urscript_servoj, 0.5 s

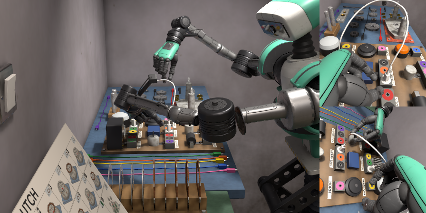R joints 56 71 -15 103 102 -90 -35, 479 -333 180, 8 -4 -100, 50 87 0, 16, tips 15 25 124, 15 68 125, 6 44 74, -10 40 66, -21 39 59. L joints 91 9 -79 55 130 -72 -23, 511 -122 79, -61 -25 -75, -31 95 -6, 6, tips 19 -33 124, 16 -63 126, 7 -45 65, -10 -42 59, -22 -41 53. Torso joints 192. Base. Camera 489 1377 591, 1 -96 -29, -100 -1 -2
servoj([0.9805, 1.2433, -0.2634, 1.8060, 1.7789, -1.5786, -0.6041]) # right
rq_move(213) # right
set_thumb([0.015, 0.025, 0.124]) # right
set_index([0.015, 0.068, 0.125]) # right
set_middle([0.006, 0.044, 0.074]) # right
set_ring([-0.010, 0.040, 0.066]) # right
set_little([-0.021, 0.039, 0.059]) # right
servoj([1.5909, 0.1556, -1.3786, 0.9517, 2.2639, -1.2626, -0.3931]) # left
rq_move(240) # left
set_thumb([0.019, -0.033, 0.124]) # left
set_index([0.016, -0.063, 0.126]) # left
set_middle([0.007, -0.045, 0.065]) # left
set_ring([-0.010, -0.042, 0.059]) # left
set_little([-0.022, -0.041, 0.053]) # left
set_torso([0.192])
set_base([0.000, 0.000, 0.0000])

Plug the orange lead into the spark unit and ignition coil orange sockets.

servoj([1.1955, 1.0657, -0.3849, 1.8385, 1.6844, -1.6647, -0.3710]) # right
set_index([0.015, 0.069, 0.125]) # right
set_little([-0.021, 0.040, 0.059]) # right
servoj([1.7543, 0.2862, -1.3532, 0.9377, 2.1753, -1.4053, -0.5516]) # left
rq_move(235) # left
set_thumb([0.016, -0.031, 0.124]) # left
set_index([0.015, -0.063, 0.125]) # left
set_middle([0.006, -0.043, 0.074]) # left
set_ring([-0.010, -0.040, 0.065]) # left
set_little([-0.022, -0.040, 0.058]) # left
set_torso([0.191])
set_base([0.000, 0.000, 0.0001])
